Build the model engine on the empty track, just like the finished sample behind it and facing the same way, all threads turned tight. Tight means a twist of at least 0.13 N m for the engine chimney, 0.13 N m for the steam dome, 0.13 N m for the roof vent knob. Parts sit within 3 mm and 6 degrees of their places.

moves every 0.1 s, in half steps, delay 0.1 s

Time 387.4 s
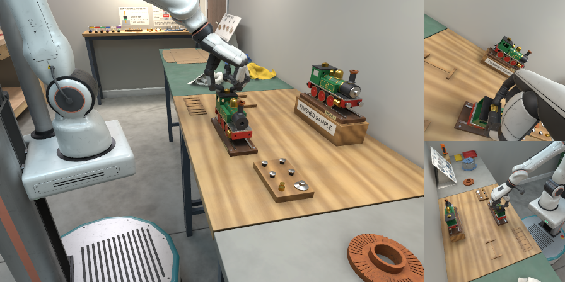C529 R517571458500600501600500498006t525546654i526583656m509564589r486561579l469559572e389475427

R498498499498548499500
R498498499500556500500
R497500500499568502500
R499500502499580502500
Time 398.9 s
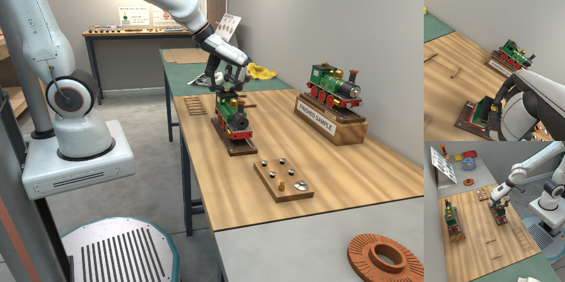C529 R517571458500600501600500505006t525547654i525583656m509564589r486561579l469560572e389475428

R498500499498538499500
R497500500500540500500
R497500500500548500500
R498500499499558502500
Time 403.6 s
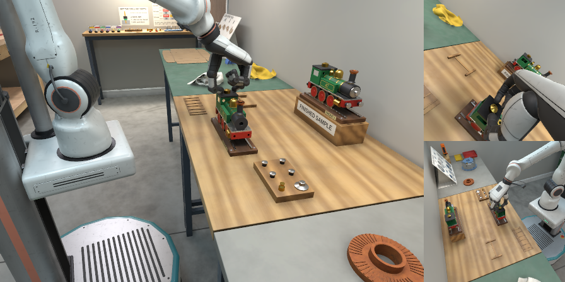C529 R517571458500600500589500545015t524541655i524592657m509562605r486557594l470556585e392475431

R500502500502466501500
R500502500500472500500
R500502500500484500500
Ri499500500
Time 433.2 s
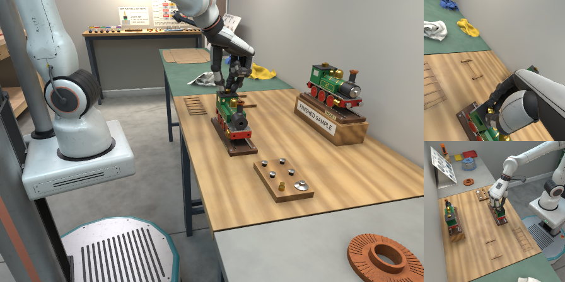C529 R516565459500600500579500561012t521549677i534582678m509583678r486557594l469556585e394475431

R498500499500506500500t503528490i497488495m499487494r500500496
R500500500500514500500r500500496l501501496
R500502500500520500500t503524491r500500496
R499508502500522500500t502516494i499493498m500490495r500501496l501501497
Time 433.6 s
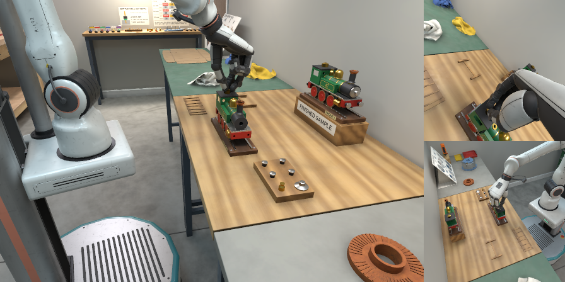C529 R516565459501600500583500556000t522559674i532577676m508580677r486557588l470557579e392475431

R499508502500522500500r500501496l500501497
R499508502500522500500t503518493i499493498m500489495r500501496l500501497
R499508502499520502500
R497508500499520502500r499501497l500501497
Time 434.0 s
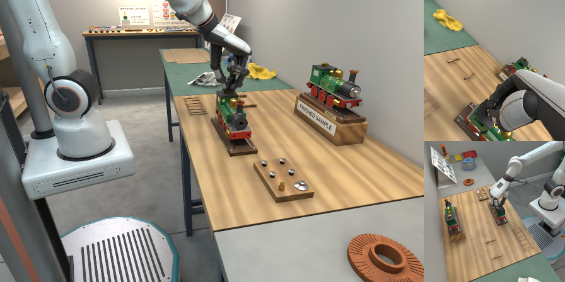C529 R516564459501600500591499541000t520560674i533575676m509580677r486558583l470558575e389475430

R498508499500516500500
R498508499500512500500i498494497r500502498l500501498
R500508500499508502500
Rr500502499
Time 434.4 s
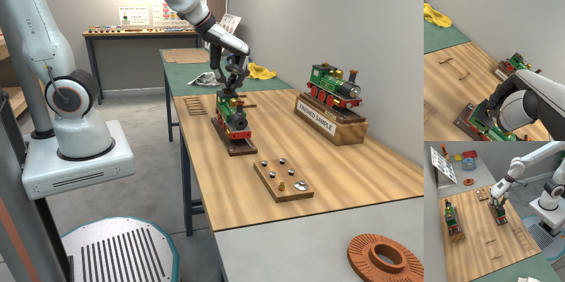C529 R516564459501600500595499531000t519560674i533575676m509581678r486560580l469559573e387476429

hold
hold
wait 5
R498508499500506500500
R498508499500512500500
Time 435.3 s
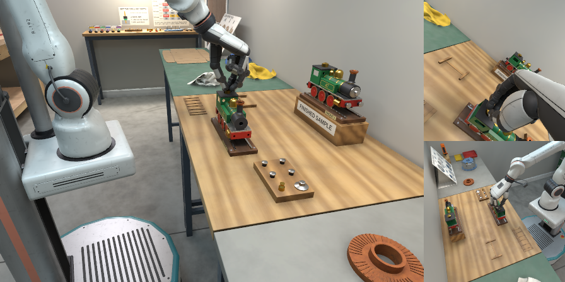C529 R516564459501600499595499530000t519559674i533575676m509581678r486561580l469559572e387476429

R498510499500516503500
R498508499500516503500
R498508499500516500500
R498508499500514500500
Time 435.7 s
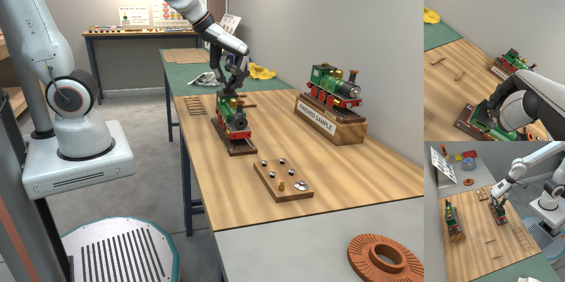C529 R516564459501600500598499520000t517560674i532575676m509581678r486561580l469559572e387476428

hold
hold
hold
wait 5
R498508499499506502500
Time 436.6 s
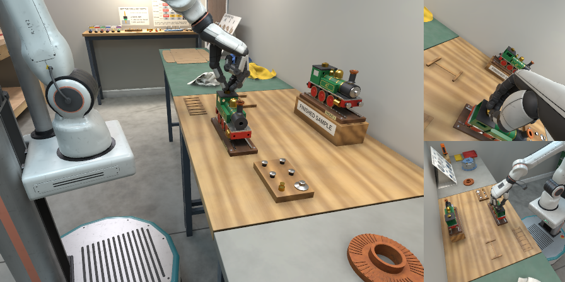C529 R516564459501600500599499516000t517560674i532575676m509581678r486561580l469559572e386476427

R498508499499512502500
R498508499500514503500
R498510499502516501500
R498510499500516500500
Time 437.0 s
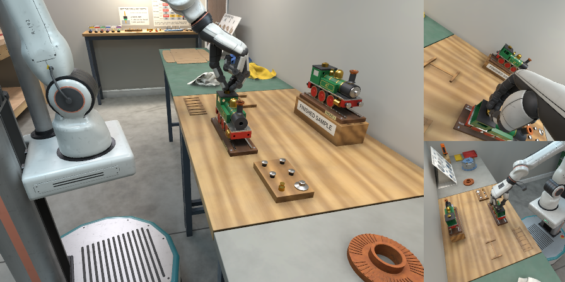C529 R516564460501600500600499507000t516560673i532575675m509582678r486561580l469559572e387476426

R498510499499514502500
R500508497499510502500
hold
R498508496
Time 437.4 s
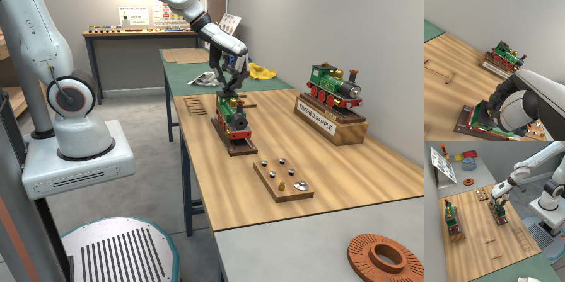C529 R516564460502600499600498500000t515560673i532574675m509582678r486561580l469559572e387476426

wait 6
R500506497t508516494i499495498
R498502499500500500500t508509496i499500499m499492495r499499502l501499502
Rt506494501i501509501m499502498r499499505l502496504
Rt506482504i502516503m500509500r500499508l501497510
Rt505480504i501515503m500511501r500498506l500498506
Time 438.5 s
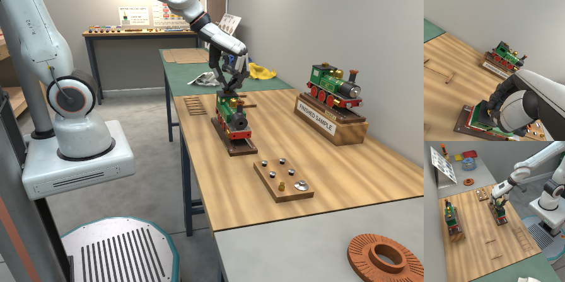C529 R516564459502600499600498501000t517560673i532577675m509582677r485560582l470558575e387476426

R500502500t502481503r500499503
Rt500493500r500500503l501500503
R500496500t500499500r500500503
R500480500t500502500r500500503
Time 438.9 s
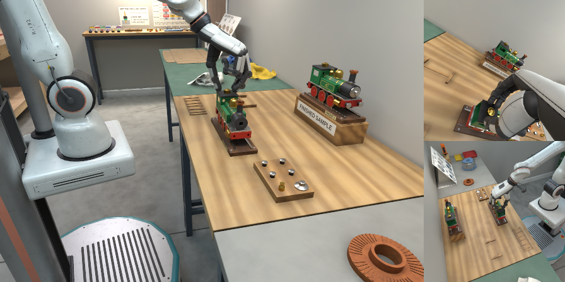C529 R516565460502600499600498500032t522539677i533592678m509593678r486558589l469555581e387476426

R500466500500498500500r500499502l500500502
R501472498500488500500r500499502
R501490498500480500500r500499502
R501496498500482500500
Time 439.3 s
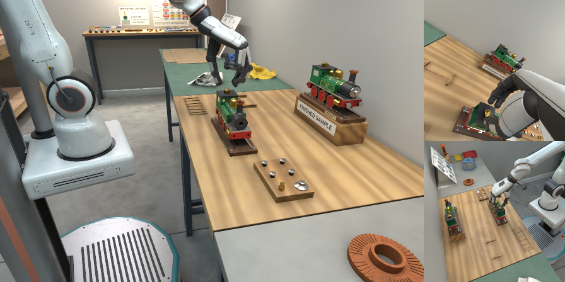C529 R516560460502600499600499504030t522540677i533592678m509593678r486558593l469555585e385476426

R500498497500486500500
hold
hold
hold
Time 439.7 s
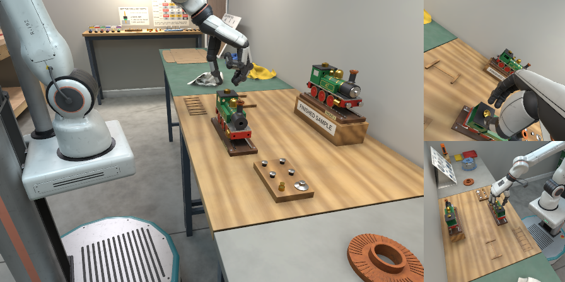C529 R517559460502600499599498515030t522540677i533592678m509593678r486557594l469555585e385476427

Rt499499501i500503501m500499500
Rt499487502i499517503m499490494
Rt499468503i497534503m498471466
Rt500458500i492545498m500470442
Rt501461496i493536495m501485448
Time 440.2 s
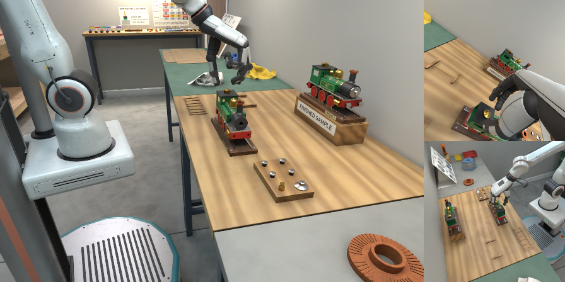C529 R517559460502600499599498515047t521525679i532612682m508576665r486557594l469555585e385476427

Rt501475495i492520495m502500468
Rm501501486
Rm500500493
hold
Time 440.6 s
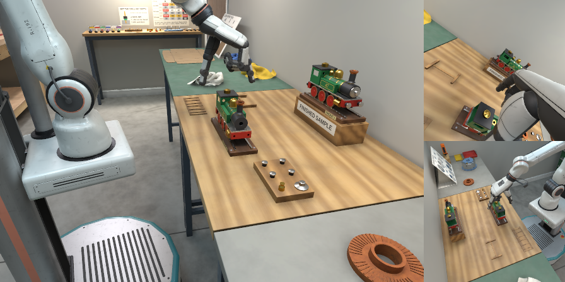C529 R517559460502600499599498515098t522485675i522648676m509562607r486557594l469555585e385476427

hold
hold
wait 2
R501502498500492500500t500512502i500488502
R501504498500486500500t500517502i500483502
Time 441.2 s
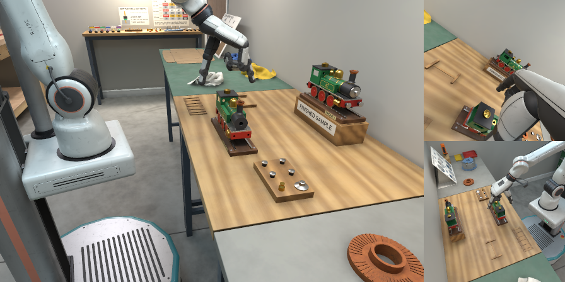C529 R517559460502600499599498515098t522485675i522647676m509562605r486557594l469555585e385476427

R501506498502482501500t500516501i500485501
R501506498502480501500t500511500i500489500
R501506498500478500500t500511500i500489500
R501506498500478500500t500513500i500489500
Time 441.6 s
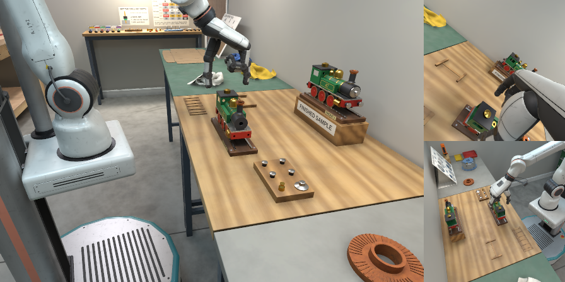C529 R517561459501600499596499530067t522505677i522627678m509562605r486557594l469555585e386476428

R501506498502478501500t500511500i500489500
R503506497502478501500t500509499i500489493
R501508498502478501500t500508494i500488486
R501508498500480500500t500509487i502488480
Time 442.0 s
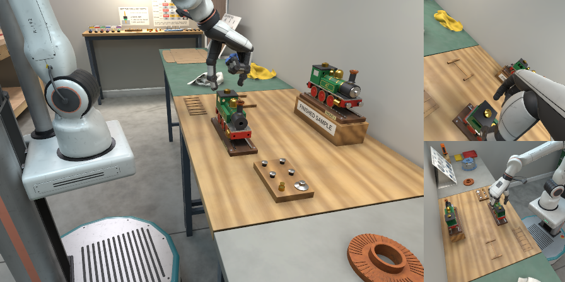C529 R517562459501600499589500545045t522519676i522610674m509562605r486557594l469555585e389475430

R501506498500480500500t500508485i502490486
R503504497502480501500t500503492i502490494
R500506497502478501500t501506490i500497499
R500510497500478500500t502510493i500496500
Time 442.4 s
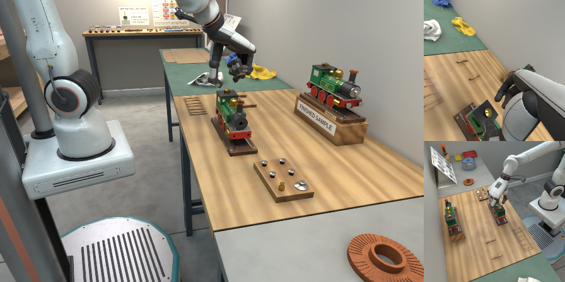C529 R518564459501600499581500559028t522529662i524595657m509561605r486557594l469555585e393475431

R501516498500484500500t502511495
R501524498502490501500t500500502i501495498m500500499r500500499l501500499
R500516497t499495500i500499500m500501500r500500501l501500500
R498506499t500500499r500500501
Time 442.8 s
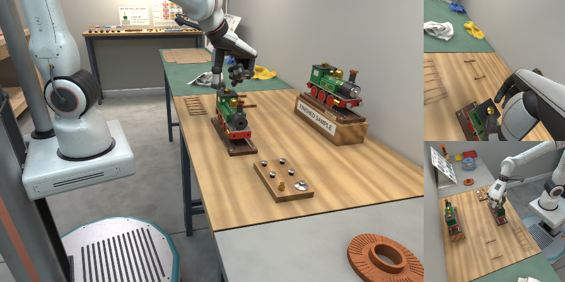C529 R518568459500600500574500568018t524537657i525592656m509561605r486557593l470555585e398474432

R500500500500500500500t501504498i500499500m500500501r500501500
Rt501510497i501492497m500500497r500501496l500501497
Rt500505500i500498500m500500501r500500499l500500499
R497506500t500502500i500499500m500500501
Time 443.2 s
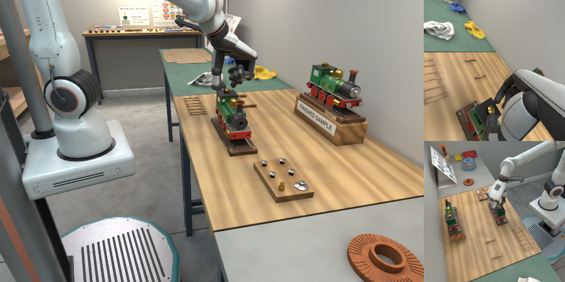C529 R518568459500600500574500568012t524542654i525588655m509562603r486558592l470556583e399474432

R497514500t501504499i501496499m500500497r500500498l500500498
R498518499t500497500i500501500m500500501r500500501l500500501
R498516499t500499501
R500510500i499503501
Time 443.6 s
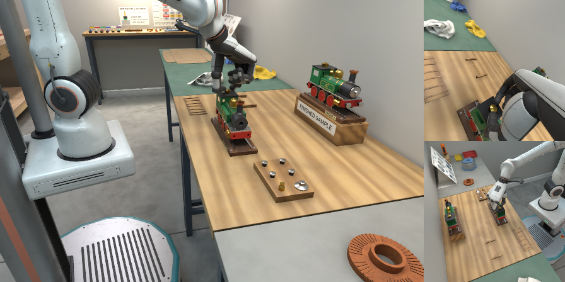C529 R518571459500600500574500568011t524543654i525589656m509561604r486557592l469556584e399474432

hold
hold
Rt500501500i499502502
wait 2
R498504499t500505500i500497501
hold
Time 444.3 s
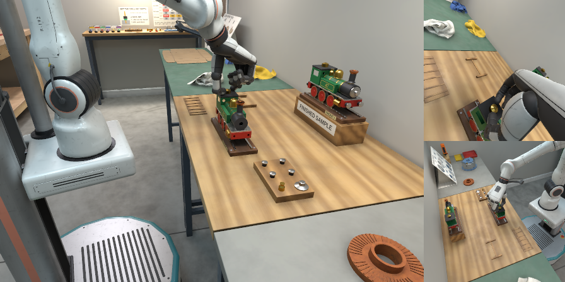C529 R518572459500600500574500568010t524544655i525589656m509561605r486557594l469556585e400474432

Rt500499500i500496501
Ri500496501
Ri500496501
Ri500496501
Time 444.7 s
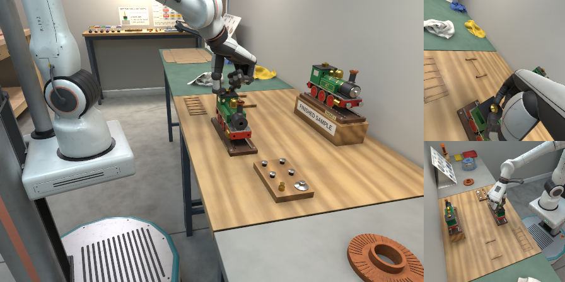C529 R518571459500600500574499568009t524543655i525585656m509561605r486557594l469556585e399474432

R498506499497506500500t500504499i500499500
R497506497497516500500t501511497i501494497m500501497r500500497l501500497
R497504497500522500500t502516494i502489494m500499495r500500496l501501496
R498504499500524500500t503517493i503487493m500500495r500500496
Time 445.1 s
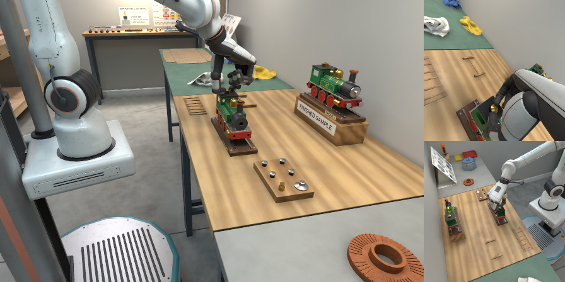C529 R518572459500600500579500562006t524545654i526583655m509562603r486557592l470556583e398474432

R498504499500524500500i503486494m500500495r500500496l501501496
R498502499498524499500t503516494m500500495r500500496
R497502500498520499500m500500496r500501496l501501497
R497504500500516500500m500500496r500501496l500501497
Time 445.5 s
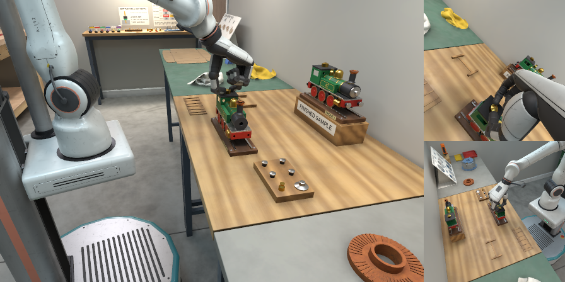C529 R518572458501600500588499547004t522546654i527583655m509561597r486557586l470557578e394475431

Rm500500496r500501496l500501497
Rm500500496r499501496l500501497
hold
Rt506515494m500502498r499502498l500501498
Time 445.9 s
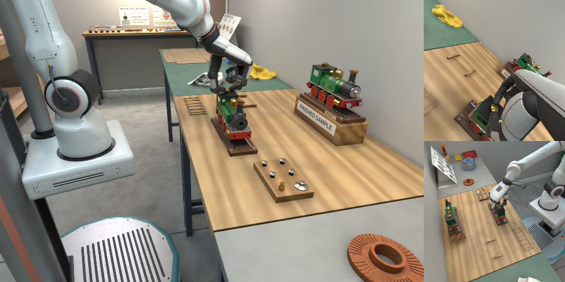C529 R518572459501600500591499542004t521546654i527583656m509562592r486558582l470558574e392475430

hold
Rm500502498r500502498
R498504499
R498504499499502502500
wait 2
